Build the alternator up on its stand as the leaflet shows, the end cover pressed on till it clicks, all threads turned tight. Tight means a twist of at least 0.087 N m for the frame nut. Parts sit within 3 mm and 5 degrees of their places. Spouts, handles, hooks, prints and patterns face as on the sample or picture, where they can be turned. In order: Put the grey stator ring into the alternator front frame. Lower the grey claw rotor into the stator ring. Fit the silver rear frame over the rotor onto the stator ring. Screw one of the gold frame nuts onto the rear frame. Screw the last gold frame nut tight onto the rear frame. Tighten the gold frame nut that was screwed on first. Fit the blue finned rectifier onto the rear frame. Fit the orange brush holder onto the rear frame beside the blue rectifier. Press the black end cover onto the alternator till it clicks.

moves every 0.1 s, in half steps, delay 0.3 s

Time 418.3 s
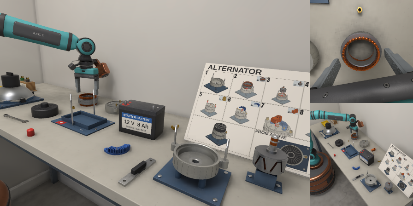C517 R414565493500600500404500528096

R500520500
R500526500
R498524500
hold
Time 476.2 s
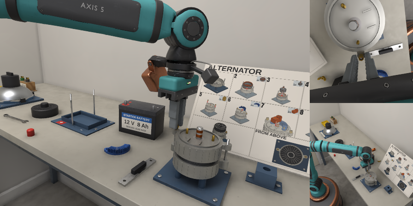C517 R515550365500600500443500418016

hold
hold
R496498501500500500484
hold
hold
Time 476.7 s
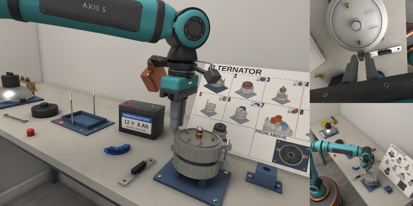C517 R515550365500600500444500417016

hold
R496498499500508500500
R496498499500546500500
R496498499500590500500
R496498501500622500500
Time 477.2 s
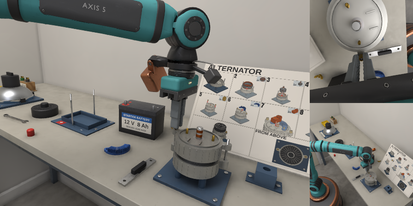C517 R515550365500600500443500418009

R496498501500634498500
R496498501500636498500
R496498501500638498500
R498498502500638500500
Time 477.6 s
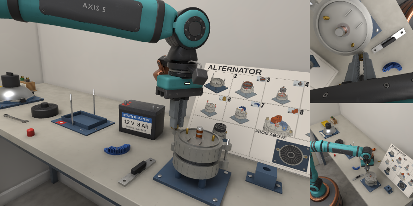C517 R515550365500600500406500467009

R498498502500638500500
R498498502500636500500
R498498502500636498500
R498498500500636498500
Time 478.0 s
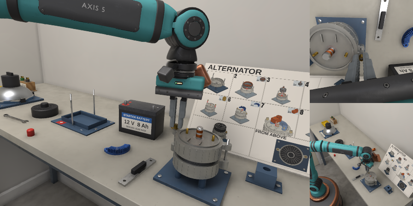C517 R515550365500600500412500548009

R498498500500638498500
R498498500500638500500
R498498500500638500500
R498498500500636500500
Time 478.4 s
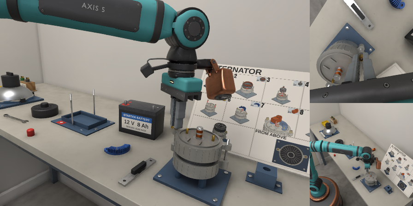C517 R515550365500600500476500597009

R498498500498636500500
R498498500498636500500
R498498500500636500500
R498498500500636500500
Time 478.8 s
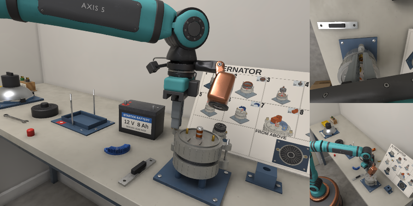C517 R515550365500600500555500583009

R496498499500638500500
R496498499500638500500
R496498499500636500500
R496498499500636500500
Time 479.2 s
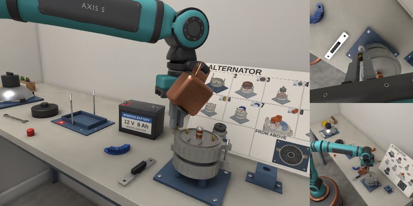C517 R515550365500600500599500515009

R496498499500636502500
R496498499500634500500
R496498499502600500500
R496498499502554500500
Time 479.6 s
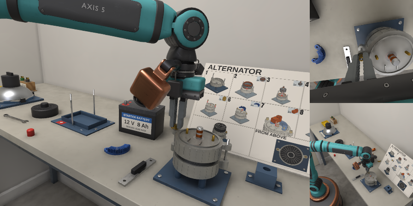C517 R515550365500600500578500437009

hold
R496498499500504500500
hold
hold
